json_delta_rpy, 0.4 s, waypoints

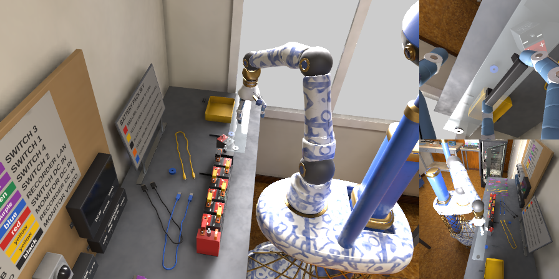R 312 -365 212, -1 1 -100, 100 0 -1, 103, tips 0 -68 146, 49 25 148, -50 25 148. Base. Camera 304 771 1075, 11 -73 -67, -99 -16 2

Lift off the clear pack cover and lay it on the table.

{"arm": {"position": {"x": -45.2, "y": -79.0, "z": -19.7}, "rotation": {"roll": -0.5, "pitch": -0.1, "yaw": -0.1}, "grip": 0.62, "thumb": {"thumb_x": 0.0, "thumb_y": 0.1, "thumb_z": 0.0}, "index": {"index_x": -12.7, "index_y": -3.4, "index_z": -0.1}, "middle": {"middle_x": 13.3, "middle_y": -2.6, "middle_z": -0.2}}}
